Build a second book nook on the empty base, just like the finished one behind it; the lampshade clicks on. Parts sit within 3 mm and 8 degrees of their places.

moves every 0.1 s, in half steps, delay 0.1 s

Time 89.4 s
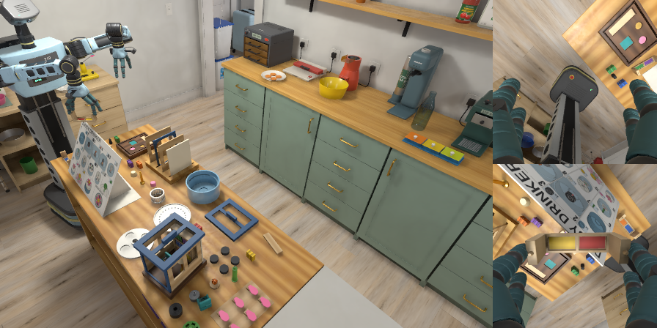C539 R317686582502600498400502505100t519446630i519562630m481566631r481434631e240643578 L339677678500600500498500400111t519566631i519434631m481434631r481566631e324650747

B501571458
B501571458
B501571458
B502571459
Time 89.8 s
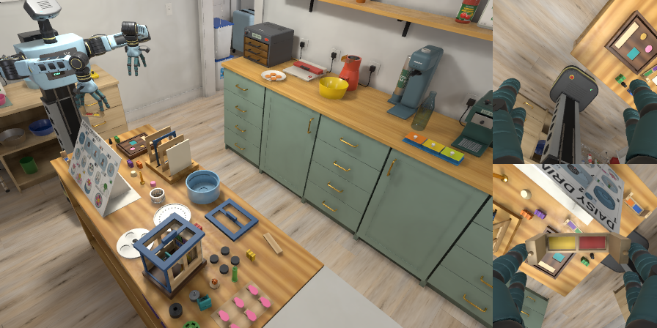C539 R323686594501600498401502517100t519446630i519562630m481566631r481434631e246643599 L356677686500600500486500401111t519566631i519434631m481434631r481566631e350650756

B501570459
B501569459
B501568459
B502567460
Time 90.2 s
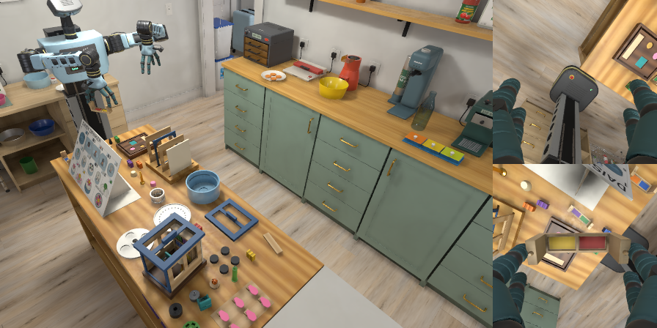C539 R330686604501600497404502529100t519446630i519562630m481566631r481434631e254643619 L374677692500600500474500404111t519566631i519434631m481434631r481566631e377650762

B501566461
B501565462
B501563463
B501561464
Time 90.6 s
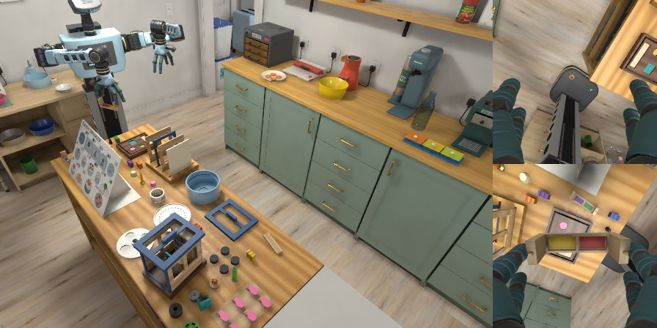C539 R337686613501600497408502540100t519446630i519562630m481566631r481434631e264643637 L392677695500600500463500407111t519566631i519434631m481434631r481566631e402650765

B501559465
B501558466
B501556467
B500553469
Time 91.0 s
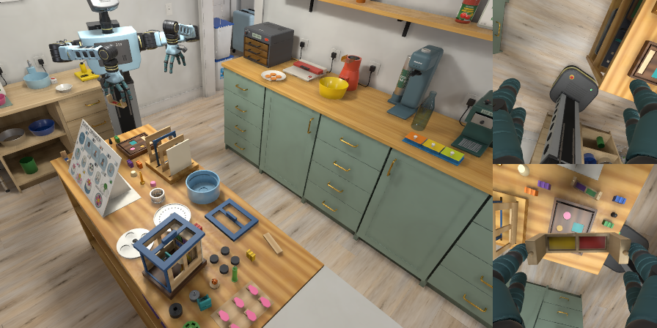C539 R345686621501600497413502549100t519446630i519562630m481566631r481434631e275643651 L408677696500600500453500412111t519566631i519434631m481434631r481566631e425650765

B500550470
B500548472
B500546473
B500543475
